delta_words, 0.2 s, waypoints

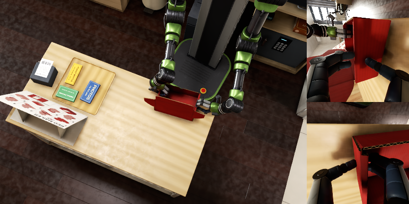R 64 1754 656, 18 97 -17, 94 -22 -28, 3, tips 0 -9 127, 12 11 129, -12 11 129. L 272 1701 562, -90 35 26, 30 93 -20, 25, tips 0 24 130, 12 -15 130, -12 -21 130. Base. Camera 2548, 1 95 32, 100 -1 0

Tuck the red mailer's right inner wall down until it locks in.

R left 2 down 2 away 2 tipaway 0 close 3t500510494i500491495m500489494 L left 76 up 70 away 10 tipnear 1 ccw 1 tipright 3 close 1t500500500i500503494m500499501 B500500500
